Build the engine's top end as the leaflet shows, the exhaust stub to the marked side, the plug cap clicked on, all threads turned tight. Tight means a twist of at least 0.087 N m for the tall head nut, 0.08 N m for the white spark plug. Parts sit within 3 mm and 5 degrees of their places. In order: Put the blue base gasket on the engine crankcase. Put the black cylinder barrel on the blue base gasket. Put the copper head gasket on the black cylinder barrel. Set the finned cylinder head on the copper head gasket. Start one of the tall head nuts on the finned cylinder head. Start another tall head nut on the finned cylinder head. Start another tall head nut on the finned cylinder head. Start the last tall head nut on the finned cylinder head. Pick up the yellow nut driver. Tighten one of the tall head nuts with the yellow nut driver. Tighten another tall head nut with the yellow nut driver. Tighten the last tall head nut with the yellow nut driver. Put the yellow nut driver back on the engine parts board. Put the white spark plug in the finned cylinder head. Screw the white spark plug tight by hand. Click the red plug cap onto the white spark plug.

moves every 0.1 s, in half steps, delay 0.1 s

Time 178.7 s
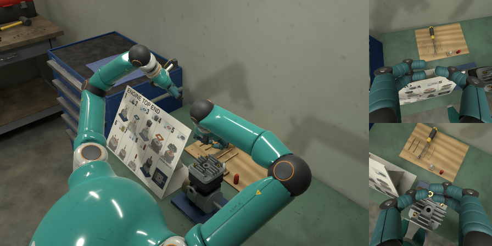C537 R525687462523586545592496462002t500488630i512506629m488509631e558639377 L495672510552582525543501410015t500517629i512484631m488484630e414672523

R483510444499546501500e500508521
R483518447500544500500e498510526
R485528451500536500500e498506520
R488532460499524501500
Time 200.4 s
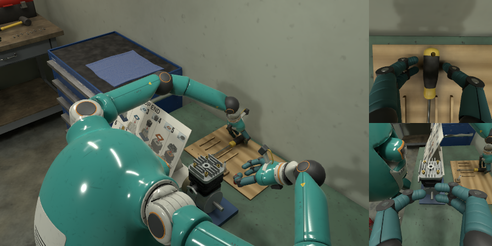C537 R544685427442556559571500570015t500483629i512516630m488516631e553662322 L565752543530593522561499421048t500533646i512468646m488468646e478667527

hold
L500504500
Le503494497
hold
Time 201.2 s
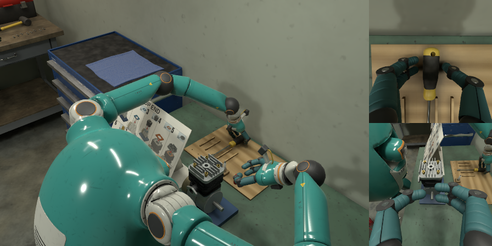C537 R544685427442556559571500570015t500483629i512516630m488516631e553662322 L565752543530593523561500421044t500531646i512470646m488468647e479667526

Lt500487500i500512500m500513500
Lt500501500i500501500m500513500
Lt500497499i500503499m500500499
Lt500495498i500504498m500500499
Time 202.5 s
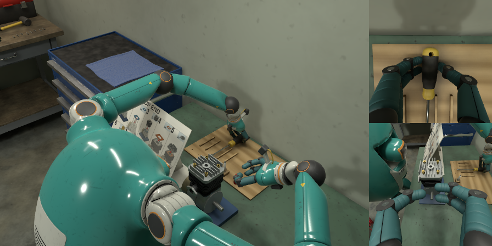C537 R544686427442556559571500570015t500483629i512516630m488516631e553662322 L565750543529593522561500421029t500522646i512477647m488476647e479666526

L492442490495498506500
L488440489495498509500
L487442488495500509500
L484442485492500509500
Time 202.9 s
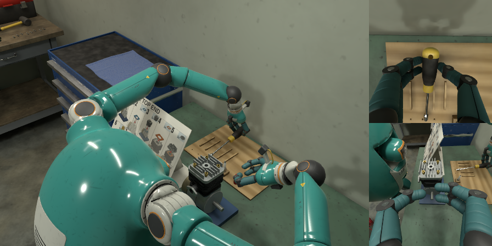C537 R544685427442556559571500570015t500483629i512516630m488516631e553662322 L563739541525595520561500421028t500522646i512477647m488476647e477659527

L479444484491500510500
L476446481491500513500
L473450479491500513500
L472452477489500512500
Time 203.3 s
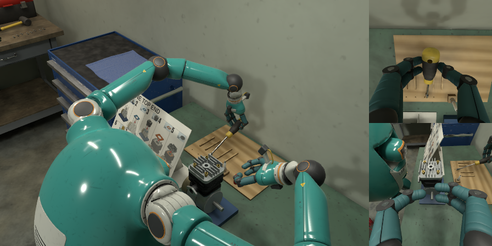C537 R544685427442556559571500570015t500483629i512516630m488516631e553662322 L558726537517598514561500421028t500522646i512477647m488476647e475652527

L469456475489500512500
L466458472489500515500
L465462471489500515500
L463464469489500512500
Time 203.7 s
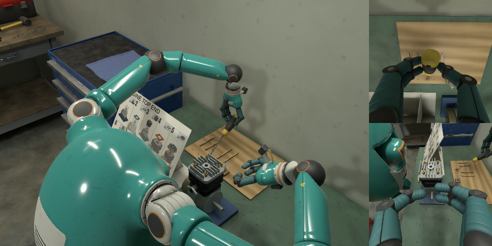C537 R544685427442556559571500570015t500483629i512516630m488516631e553662322 L551716531508599506561500421027t500521646i512477647m488478647e472646528

L460470469489500512500
L459472468492500512500
L457476467492500512500
L456480465492500509500e475474507
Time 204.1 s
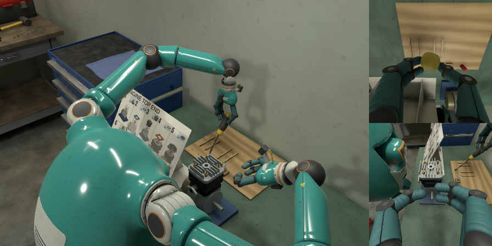C537 R544685427442556559571500570015t500483629i512516630m488516631e553662322 L542710525500600500561500421026t500521646i512477647m488479647e468641530

L456484465493500507500
L459488468
L469494475497500503500
L481496485
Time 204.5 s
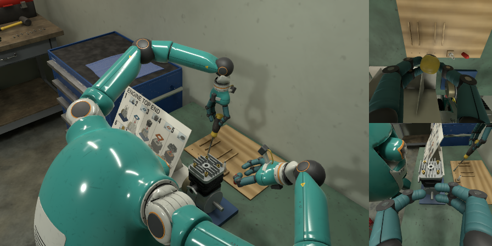C537 R544685427442556559571500570015t500483629i512516630m488516631e553662322 L533706518495600497561500421026t500521646i512477647m488479647e463636531

L491498492
L497500497499500501500
L500500500
hold
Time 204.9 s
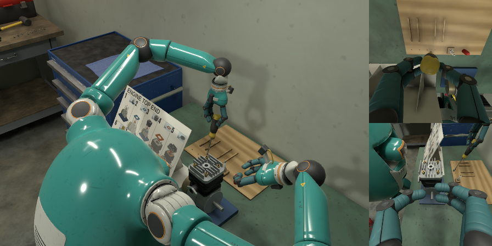C537 R544685427442556559571500570015t500483629i512516630m488516631e553662322 L531706516495600496561500421026t500521646i512477647m488479647e461635532

Lt500495498i500507498m500502499
Lt500493497i500509498m500504499
hold
hold
L500492500i500510497
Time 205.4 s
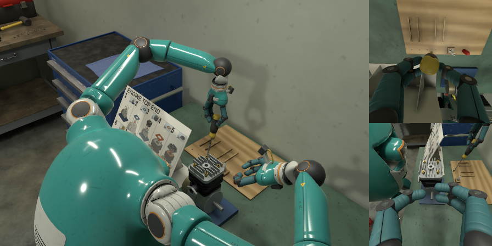C537 R544685427442556559571500570015t500483629i512516630m488516631e553662322 L531706516494600496561500421024t500520646i512477647m488481646e461635532

L500482500
L500464500
L500450500501500499500
L499432499503502497500
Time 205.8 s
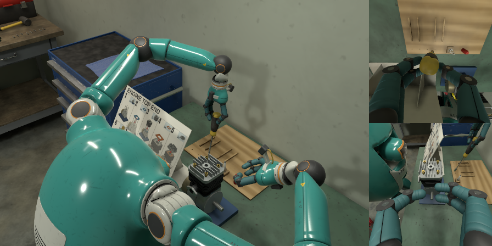C537 R544685427442556559571500570015t500483629i512516630m488516631e553662322 L531702516495600496561500421024t500520645i512477647m488482646e461634532

L497420494504504496500t500493497i500510497m500501499
L495414487507504493500t500491497i500511497m500502499
L492414482507504493500t500490497i500513497m500503499e482454481
L490414478505504494500t500488496i500514496m500503499e482454478
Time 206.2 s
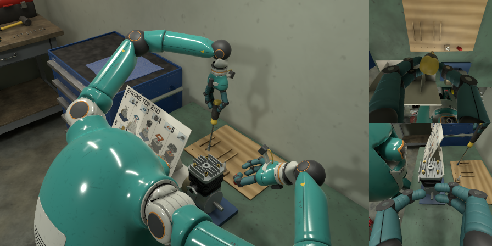C537 R544685427442556559571500570015t500483629i512516630m488516631e553662322 L531686515498600499559500419023t500520645i512477647m488483645e457627530

L490414472505504494500t500487495i500516495m500504498
L489416468505504494500t500487495i500517495m500504499
L485420462505504494500i500517494m500503499
L482426454505504494500t500486495i500519494m500503500
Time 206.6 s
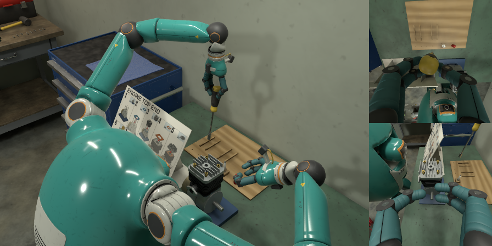C537 R544685427442556559571500570015t500483629i512516630m488516631e553662322 L529670511503600503557501418020t500519645i512477647m488486644e454618525

L479432446507504493500
L476442437507504493500
L472450429505504494500e482462470
L472460426504504496500e483464468
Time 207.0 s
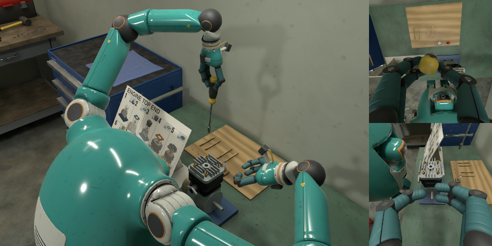C537 R544685427442556559571500570015t500483629i512516630m488516631e553662322 L524654499509599508554502416019t500519645i512477647m488488644e450610520

L474468425504504496500
L474478428504504496500
L475482432504502496500
L477488436
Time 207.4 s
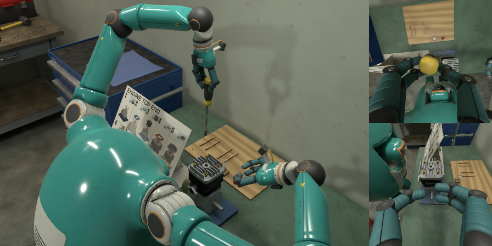C537 R544685427442556559571500570015t500483629i512516630m488516631e553662322 L519647483513598512552503415019t500519645i512477647m488488644e447604514

L477492439
L479498443500502500500e508496488
L479500446e509498490
L481502450e508494485
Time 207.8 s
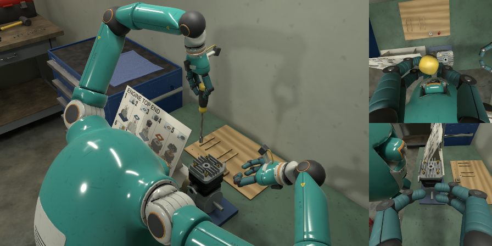C537 R544685427442556559571500570015t500483629i512516630m488516631e553662322 L513645470514598513551504414019t500519645i512477647m488488644e447601509

L482502449499500499500e511496485
L482504448e516500488
L483504450e516498482
L482502451e512492478
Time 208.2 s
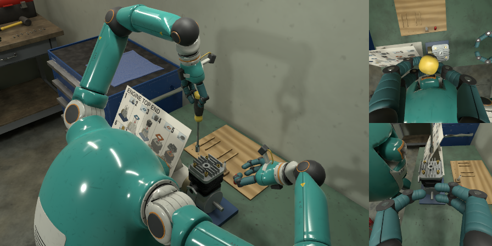C537 R544686427442556559571500570015t500483629i512516630m488516631e553662322 L509646459515598513551503414019t500519645i512477647m488488644e450600506

L484504455e515498481
Re500498500 L487504467e516502488
L493504481e517506496
L498498490e508502497
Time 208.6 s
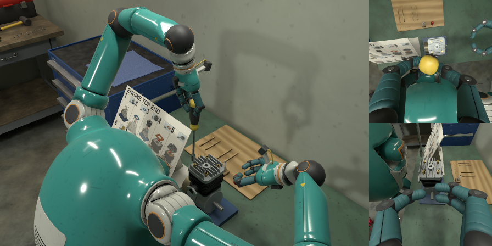C537 R544686427442556559571501570015t500483629i512516630m488516631e553662322 L506647450515598513551503414019t500519645i512477647m488488644e453600503

L500500497e504502498
hold
hold
E498500
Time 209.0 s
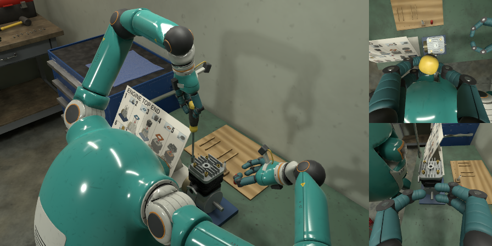C537 R544685427442556559571500570015t500483629i512516630m488516631e553662322 L505646449515598512551503414019t500519645i512477647m488488644e454600502

E481500
E453500
E424499
Lt500487495i500519493m500503498 E410499
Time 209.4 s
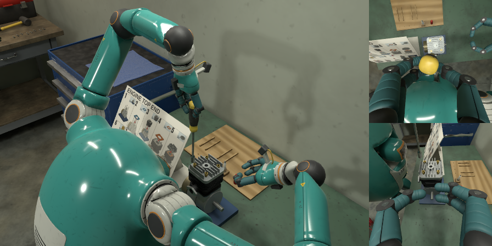C537 R544685427442556559571500570015t500483629i512516630m488516631e553662322 L505646449515598512551503414019t500519645i512477647m488488644e454600502

E418499
E445499
hold
hold
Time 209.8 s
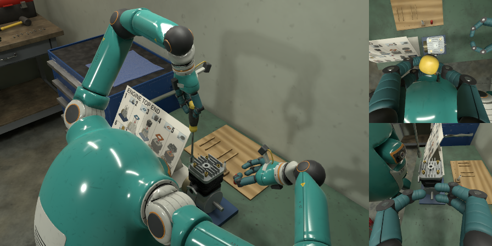C537 R544685427442556559571500570015t500483629i512516630m488516631e553662322 L505646449515598512551503414019t500519645i512477647m488488643e454600502

hold
hold
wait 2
L501500502502500499500
L503502503
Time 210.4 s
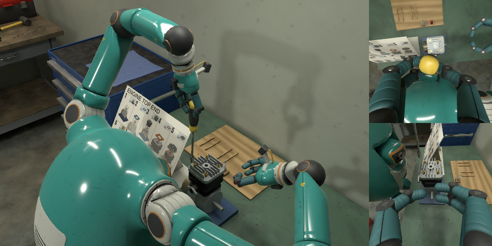C537 R544685427442556559571500570015t500483629i512516630m488516631e553662322 L505646449515598512551503414019t500519645i512477647m488488643e454600502

L505508504502500499500
L509512505504500499500
L509512505
L505512504
